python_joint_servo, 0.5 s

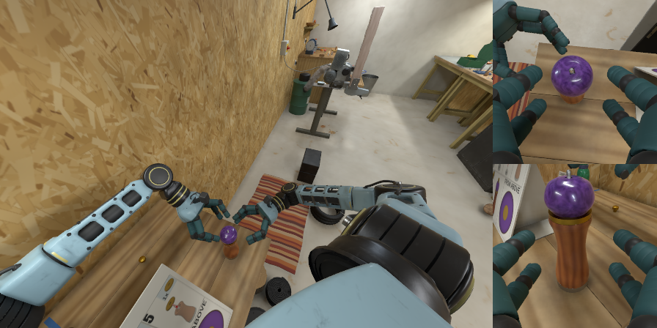R joints -5 67 -32 96 151 -64 -30, 339 -198 109, 5 98 -18, 100 -5 0, 71, tips 19 -44 131, 19 43 131, -19 43 132, -19 -43 131. L joints 69 6 -79 75 109 -84 11, 360 -117 190, -55 -39 -74, -59 81 1, 58, tips 19 37 131, 19 -37 131, -19 -37 131, -19 37 131. Torso joints 818. Base. Camera 121 -52 664, 59 -43 -68, -59 -81 0
right.servo_j([-0.093, 1.162, -0.563, 1.680, 2.639, -1.114, -0.518])
right.gripper.move(0.071)
right.move_thumb(0.019, -0.044, 0.131)
right.move_index(0.019, 0.043, 0.131)
right.move_middle(-0.019, 0.043, 0.132)
right.move_ring(-0.019, -0.043, 0.131)
left.servo_j([1.200, 0.109, -1.373, 1.301, 1.898, -1.466, 0.186])
left.gripper.move(0.058)
left.move_thumb(0.019, 0.037, 0.131)
left.move_index(0.019, -0.037, 0.131)
left.move_middle(-0.019, -0.037, 0.131)
left.move_ring(-0.019, 0.037, 0.131)
torso.move(0.818)
base.move(0.000, 0.000, 0.000)

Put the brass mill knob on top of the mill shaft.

right.servo_j([-0.228, 1.197, -0.423, 1.741, 2.690, -1.126, -0.526])
right.gripper.move(0.072)
right.move_thumb(0.019, -0.045, 0.131)
right.move_index(0.019, 0.044, 0.131)
right.move_middle(-0.019, 0.044, 0.132)
right.move_ring(-0.019, -0.045, 0.131)
left.servo_j([1.230, 0.442, -1.468, 1.576, 1.682, -1.332, 0.416])
left.gripper.move(0.029)
left.move_thumb(0.019, 0.021, 0.129)
left.move_index(0.019, -0.016, 0.128)
left.move_middle(-0.019, -0.016, 0.128)
left.move_ring(-0.019, 0.016, 0.128)
torso.move(0.819)
